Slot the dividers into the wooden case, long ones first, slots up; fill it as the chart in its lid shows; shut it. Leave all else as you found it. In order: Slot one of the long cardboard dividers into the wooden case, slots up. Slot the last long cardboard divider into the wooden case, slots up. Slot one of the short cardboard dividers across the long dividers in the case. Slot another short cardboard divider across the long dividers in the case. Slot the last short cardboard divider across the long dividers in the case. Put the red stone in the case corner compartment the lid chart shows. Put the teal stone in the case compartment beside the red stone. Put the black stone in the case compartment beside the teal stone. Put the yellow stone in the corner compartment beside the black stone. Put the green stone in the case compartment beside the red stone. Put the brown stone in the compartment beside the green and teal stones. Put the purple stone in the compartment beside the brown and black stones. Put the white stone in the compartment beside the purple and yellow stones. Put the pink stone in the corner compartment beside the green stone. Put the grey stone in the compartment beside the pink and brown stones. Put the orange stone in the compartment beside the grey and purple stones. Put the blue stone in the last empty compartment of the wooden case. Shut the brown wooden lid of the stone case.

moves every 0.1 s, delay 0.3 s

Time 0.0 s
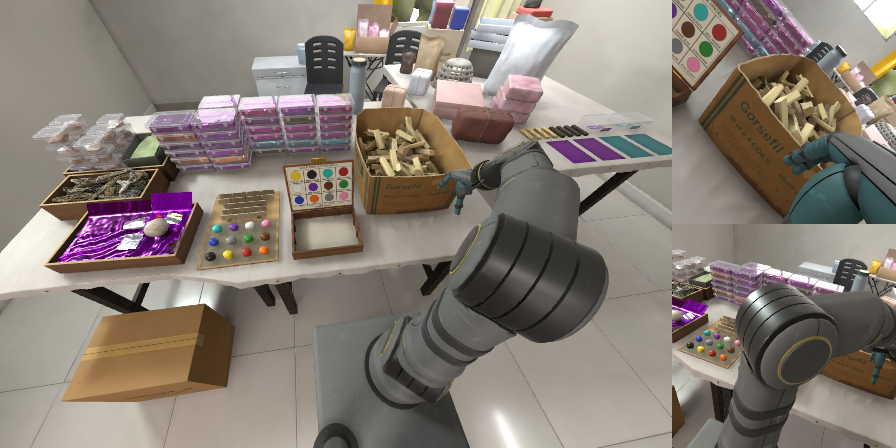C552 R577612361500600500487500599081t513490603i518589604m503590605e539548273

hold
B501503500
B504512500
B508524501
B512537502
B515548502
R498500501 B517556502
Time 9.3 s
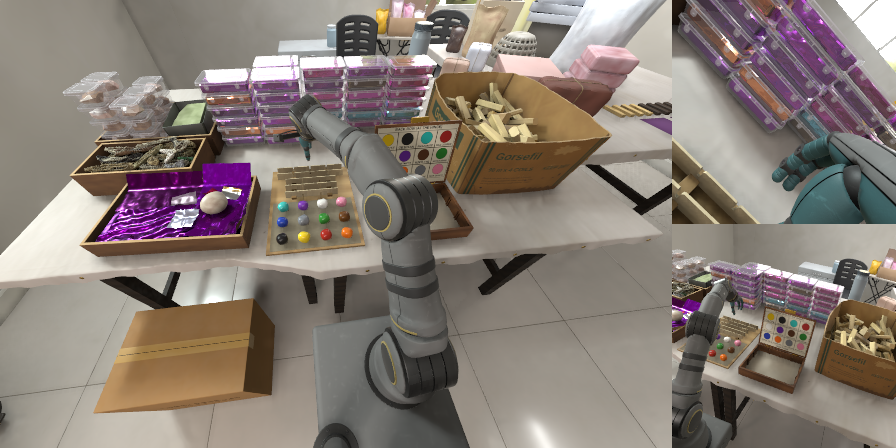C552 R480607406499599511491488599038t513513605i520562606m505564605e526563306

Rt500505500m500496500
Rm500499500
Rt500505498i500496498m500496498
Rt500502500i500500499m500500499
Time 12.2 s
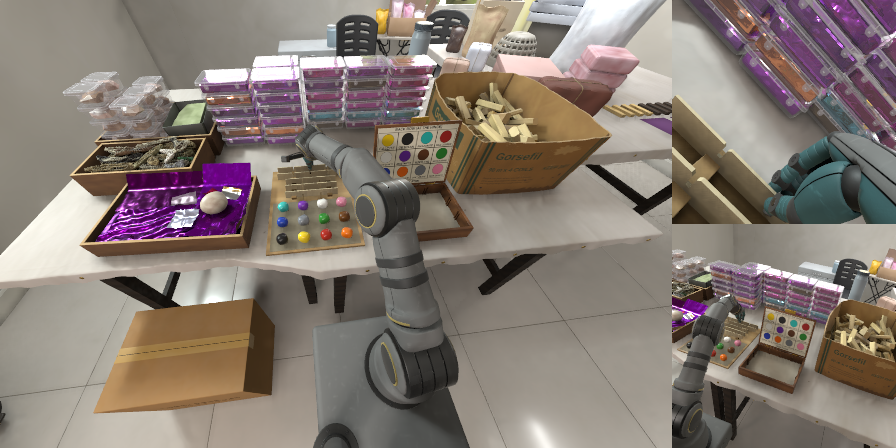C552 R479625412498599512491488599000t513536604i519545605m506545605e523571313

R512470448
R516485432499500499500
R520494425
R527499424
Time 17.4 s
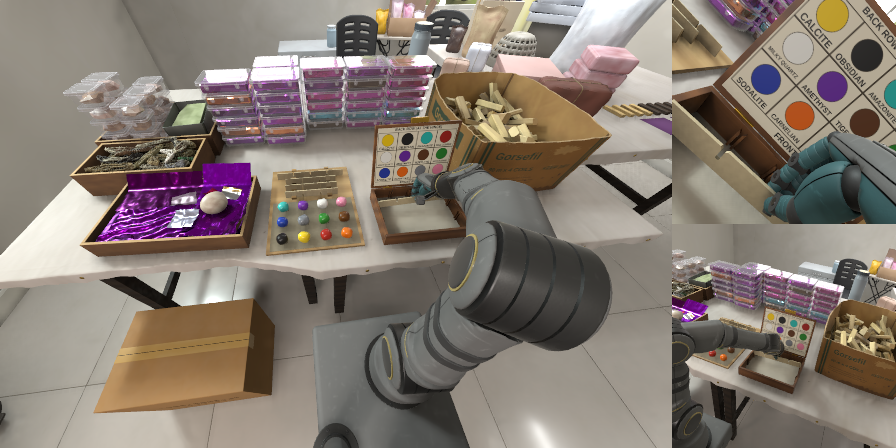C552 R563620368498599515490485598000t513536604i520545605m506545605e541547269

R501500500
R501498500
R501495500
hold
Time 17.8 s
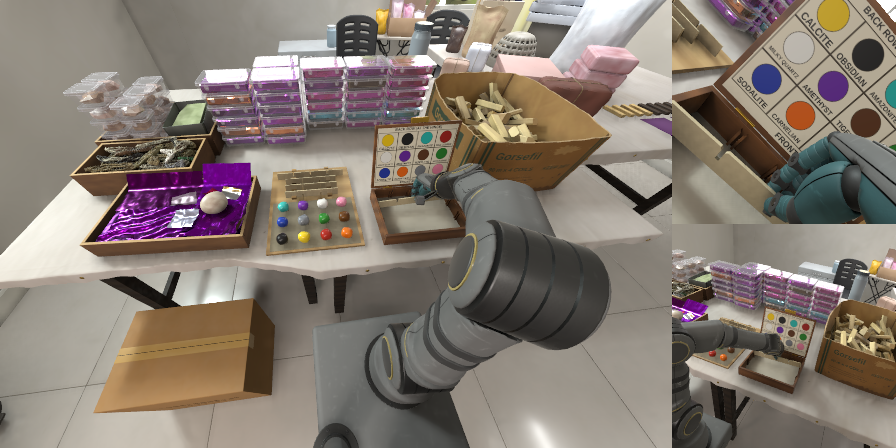C552 R563620368498599515490485598000t513536604i520545605m505545605e541547269

hold
hold
hold
R500498501499500500500
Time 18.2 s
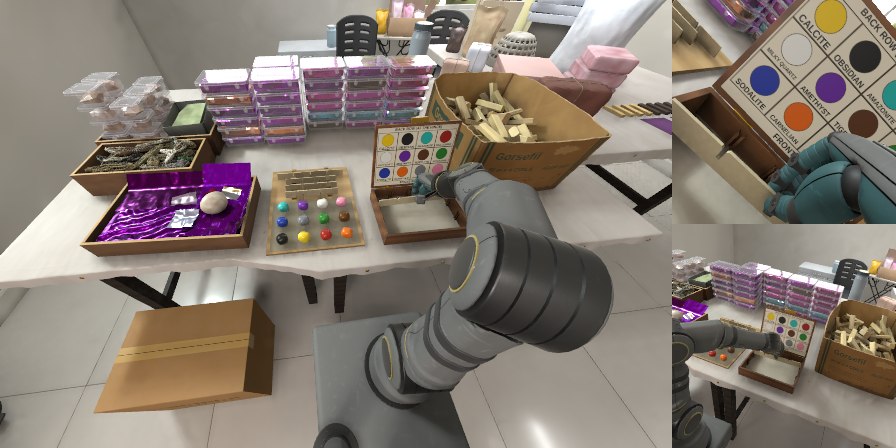C552 R563619368498599515491485598000t513536604i520545605m505545605e541547269

R501497501
R501499501
R501501500
R501502500
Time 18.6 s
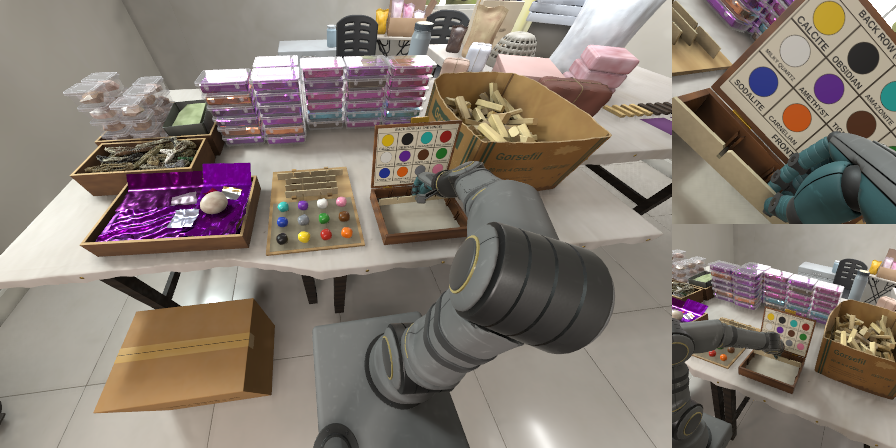C552 R563619368498599514490485598000t513536604i520545605m505545605e541547268

hold
hold
hold
R501499501499500501500
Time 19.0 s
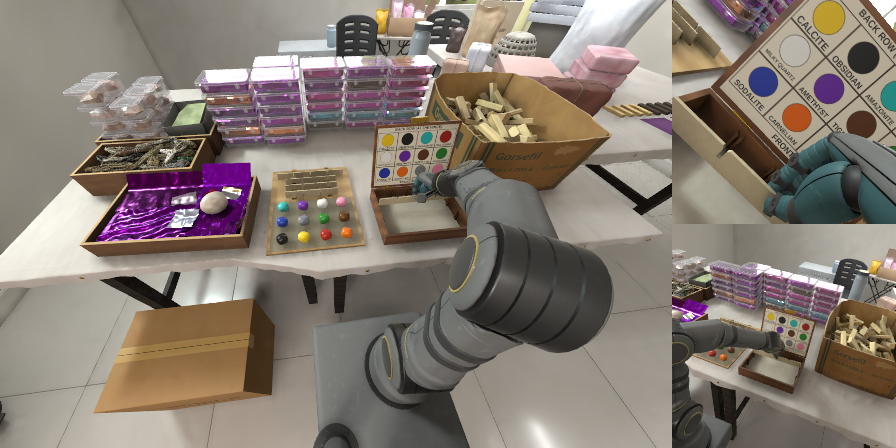C552 R563619368498599514490486599000t513536604i520545605m505545605e541547269

R501498501498500502500
R501503501
R501508501499500502500
R501510501
hold
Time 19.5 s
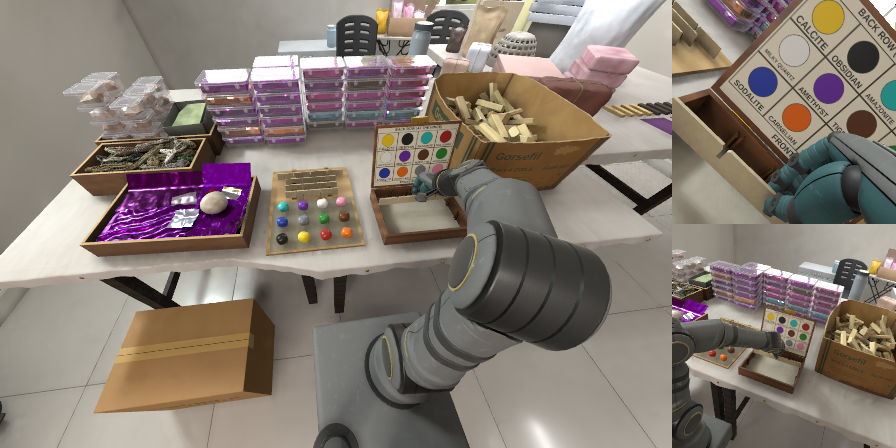C552 R563618368497599513490487599000t513536604i520545605m505545605e541547269

R501503500
hold
hold
hold
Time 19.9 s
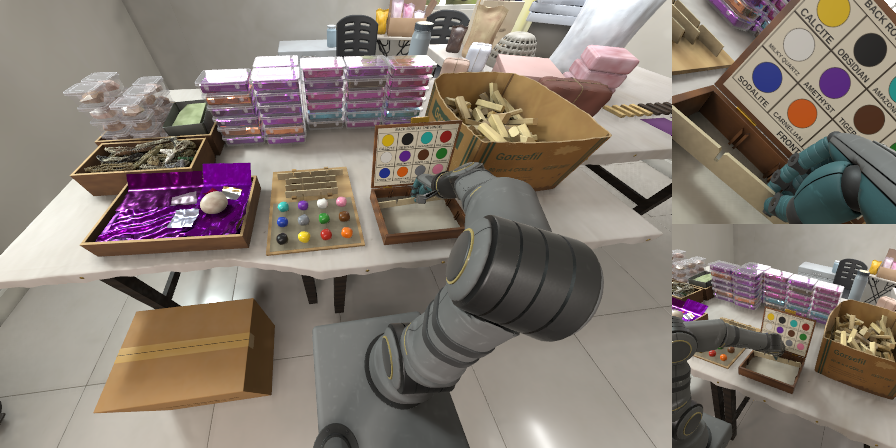C552 R563621368495599512490487599000t513536604i520545605m505545604e541548271

R501499501
R501497501
R501494501
R501494500
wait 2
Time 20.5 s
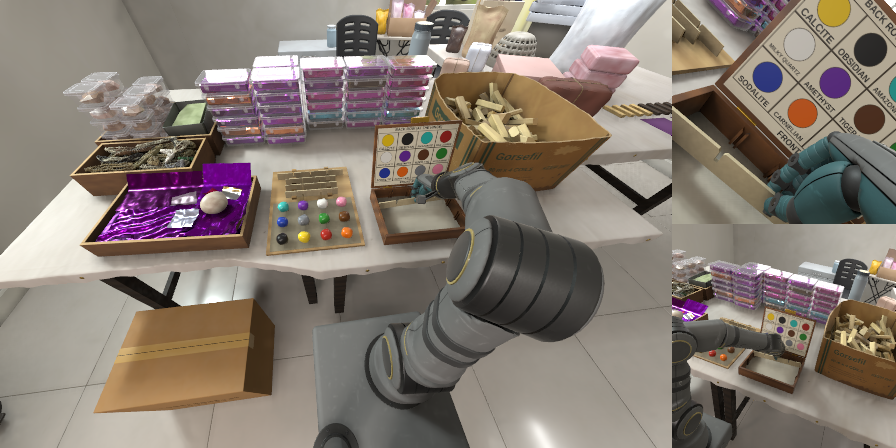C552 R562621368495599512490487599000t513536604i520545605m505545604e541548270

hold
R500499501
R501497500
R501496500
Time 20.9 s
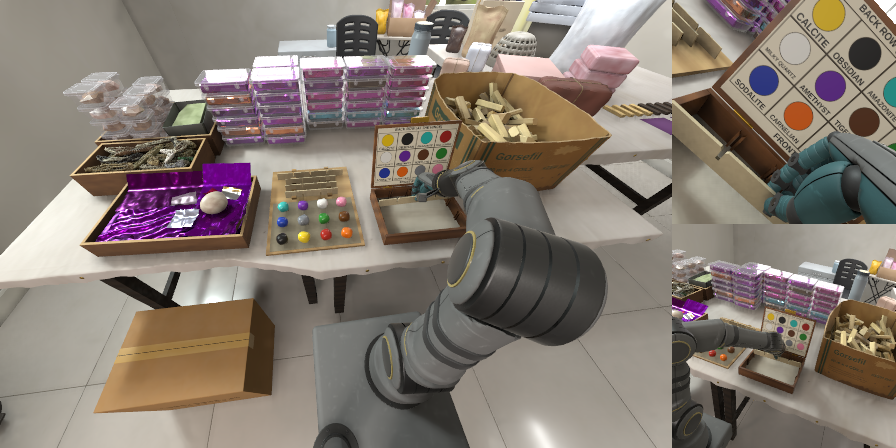C552 R563619368495599513490487599000t513536604i520545605m505545604e541547270

R501498500
R501502500
hold
hold
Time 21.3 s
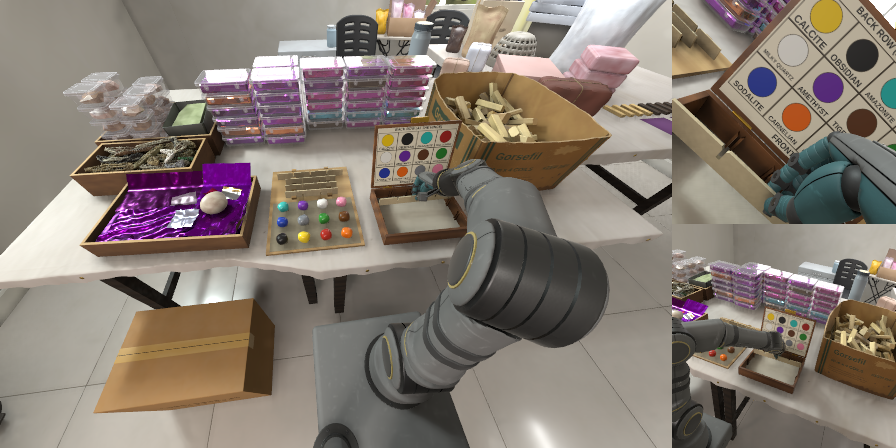C552 R563618368495599513490487599000t513536604i520544605m505545604e541547269

hold
hold
R501501501
hold
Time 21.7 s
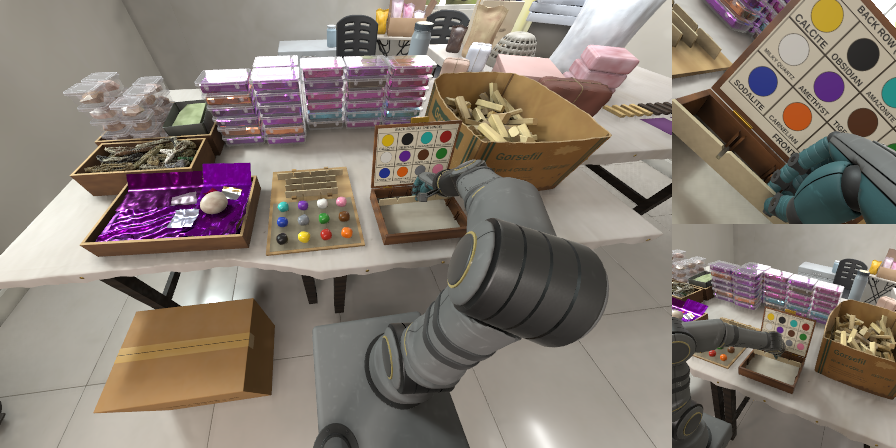C551 R561615371495599513490487599000t513536604i520545605m505545604e539543272

hold
R501498501499500502500t504535476i495481489
R501497501498500503500
R501502501498500503500
R501509501
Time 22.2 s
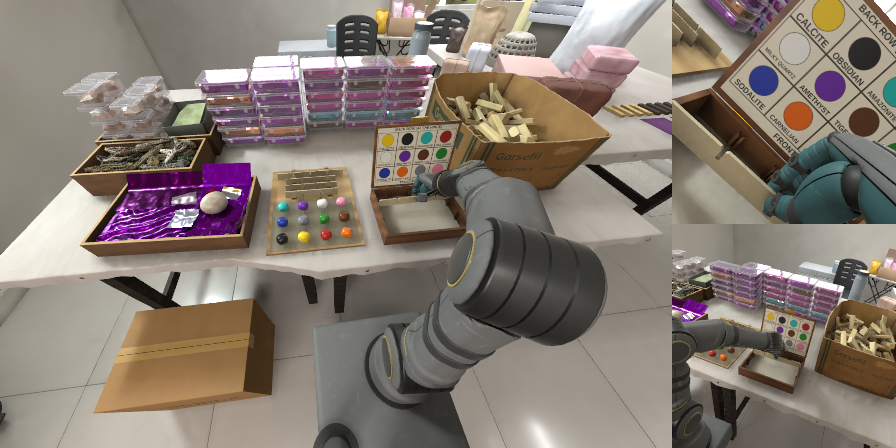C552 R563619368495599513490487599000t513536604i520545605m505545604e541547270

R501510501
hold
hold
hold
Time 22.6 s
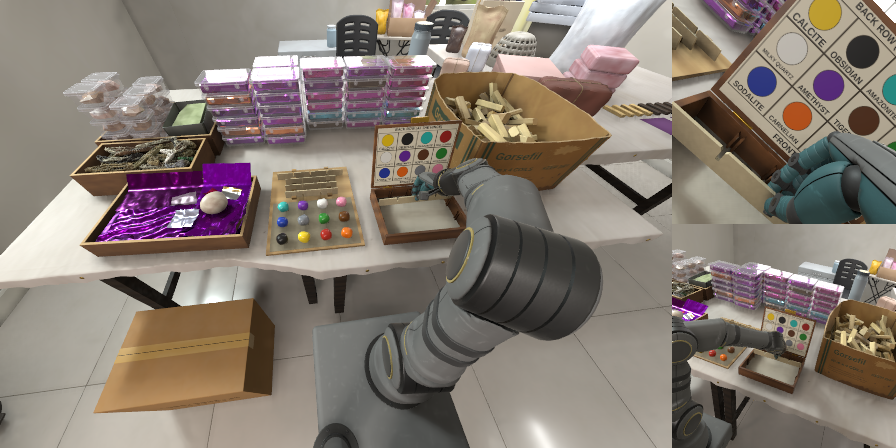C552 R563619368493599511491488599000t513536604i520544605m505545604e541548271

R502501500
hold
hold
R501498500
R501495500
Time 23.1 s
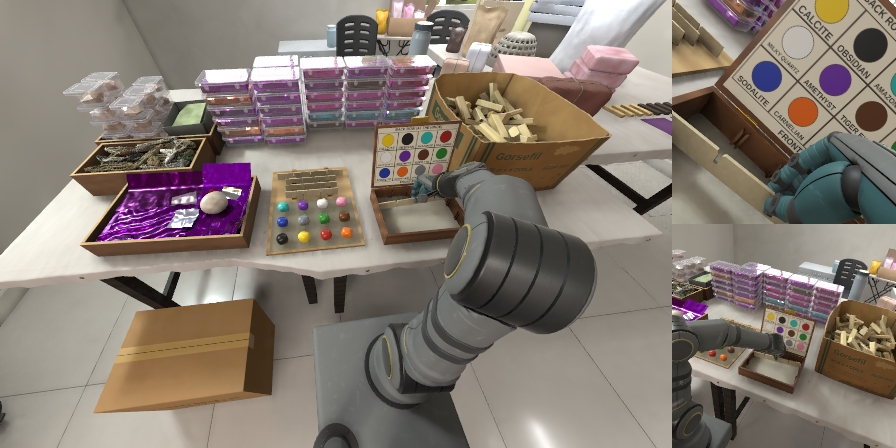C552 R562621368493599511491489599000t513536604i520544605m505545604e541548272

R501493501
R501494501
hold
hold
hold
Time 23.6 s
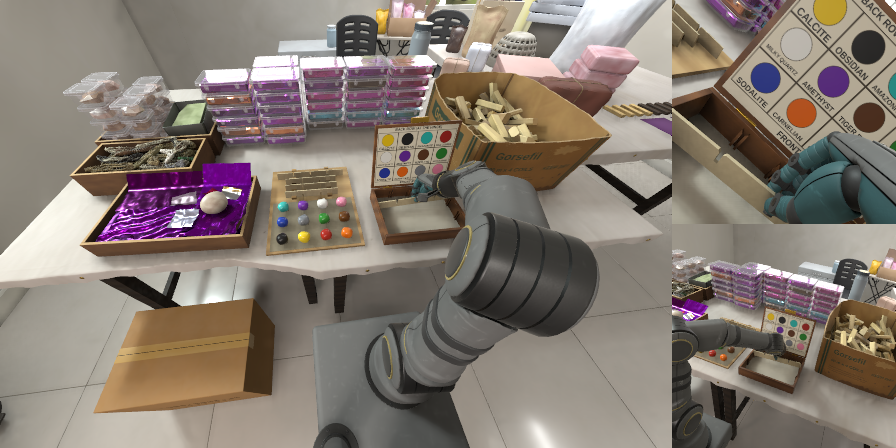C552 R562621368493599511491489599000t513536604i520544605m505545604e541548271

R500498500
R500493500
R501489500
R501489500501500501500
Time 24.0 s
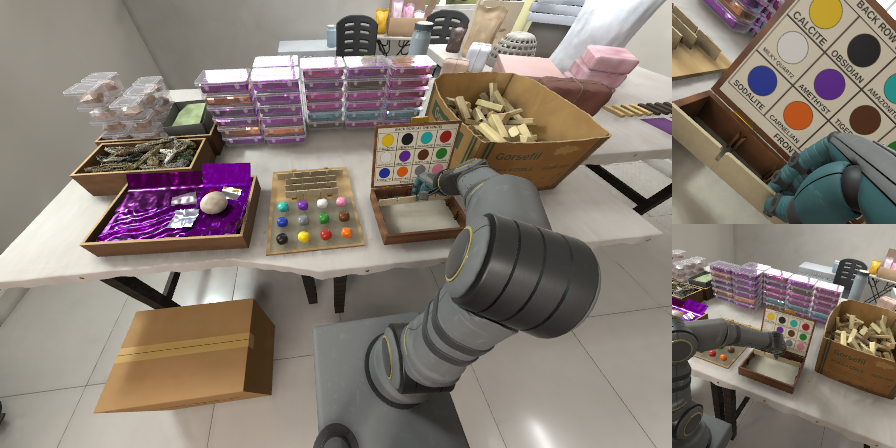C552 R562619368493599511491489599000t513536604i520544605m505545604e541548271

hold
R501497500501499501500
R501499500501499501500
hold
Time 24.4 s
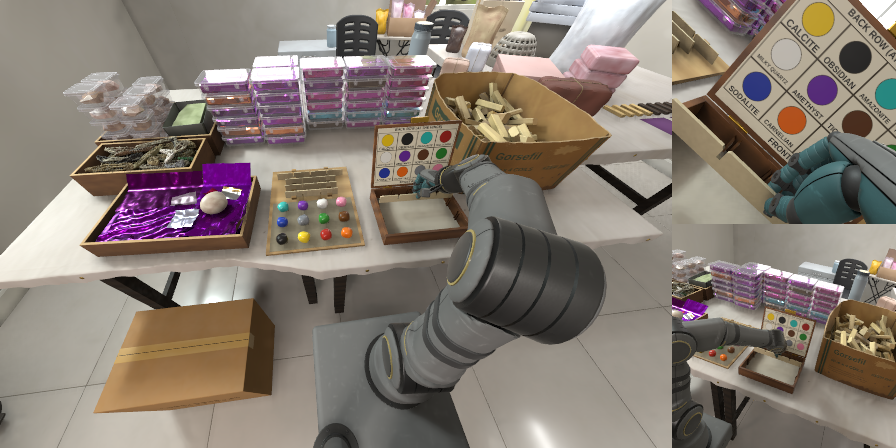C551 R561613371492599511490488599000t512536604i520544605m505545604e539543273

hold
hold
hold
hold
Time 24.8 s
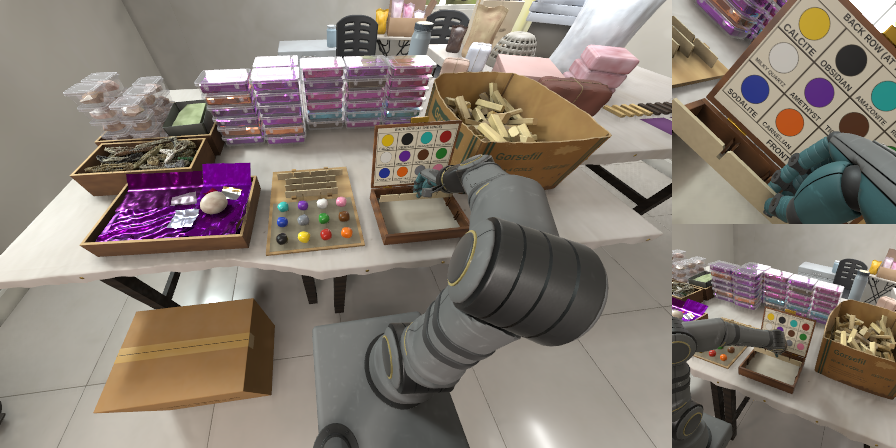C551 R561612371491599512489487599000t512536604i520544605m505545604e539543273

hold
hold
R500501501
hold
hold
R500500500
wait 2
R500503501500500499500
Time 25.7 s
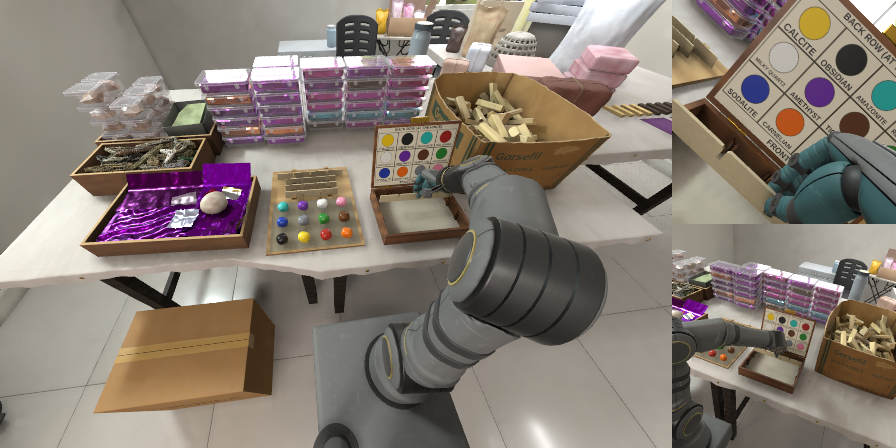C552 R563616368491599512490487599000t512536604i520544605m505545604e541548270

R500506501
R499507501
R500504501499500499500i495480488m499482488
hold
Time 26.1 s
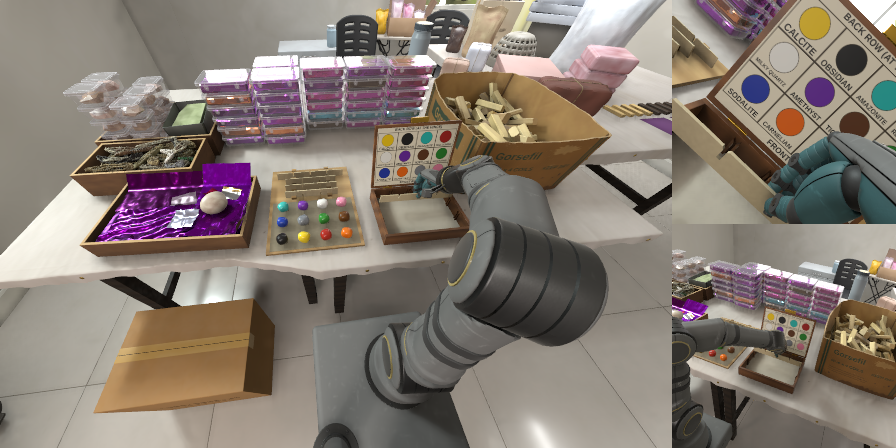C551 R561612371491599512489487599000t512536604i520544605m505545604e539543273

hold
R500500500500500500500
hold
hold
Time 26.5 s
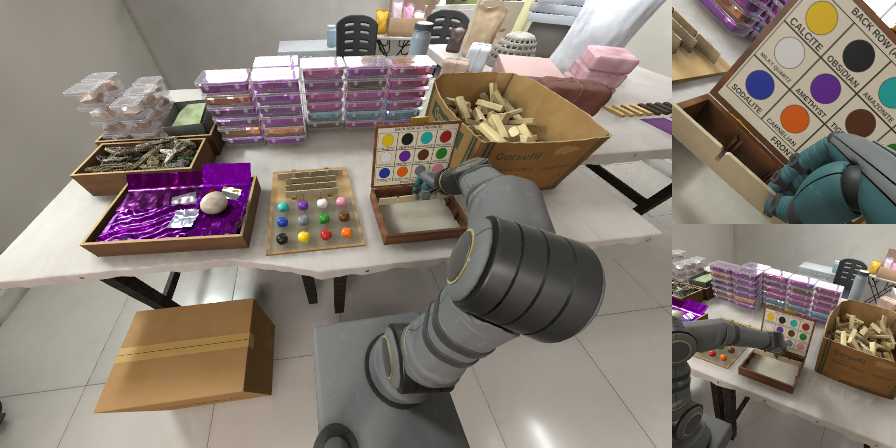C551 R560614371492599512489488599000t512536604i520544605m505545604e539544273

R500498501500500498500
R499496501500500497500
hold
R499498501
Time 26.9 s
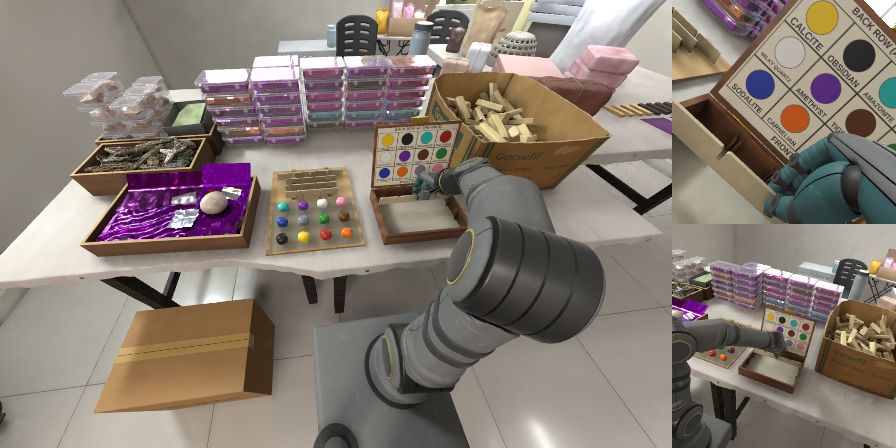C552 R562618368493599512490488599000t512536604i520544605m505545604e541548270

R499501501500500501500
R500503501500500503500
R501503500
R502502500
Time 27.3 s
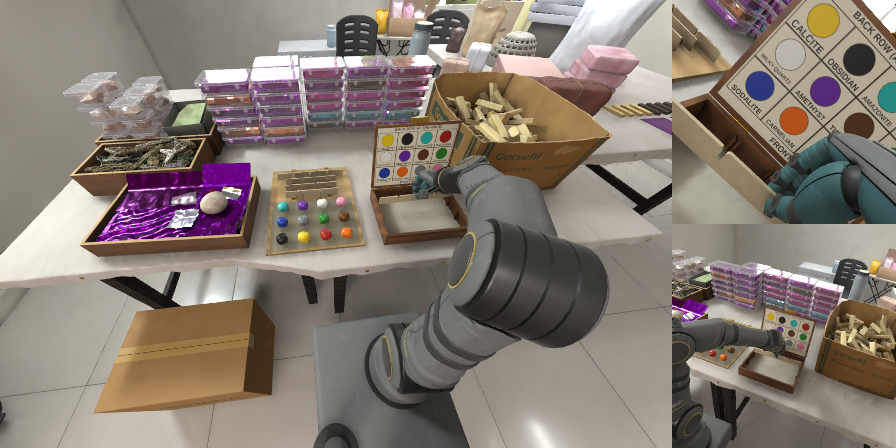C551 R560613371495599512489488599000t512536604i520544605m505545604e539543272

hold
hold
hold
R500500501499502500500
